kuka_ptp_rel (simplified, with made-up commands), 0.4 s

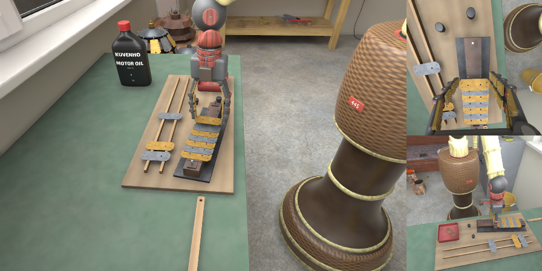R joints 8 35 34 76 6 34 -74, 660 -73 71, 3 5 -100, -88 48 0, 79. Torso joints 324. Camera 824 507 504, -18 -74 -65, -97 26 -2

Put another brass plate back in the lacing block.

PTP_REL {A1 0.65, A2 0.13, A3 0.72, A4 0.06, A5 3.47, A6 -1.44, A7 -3.67}
GRIP(75.4)
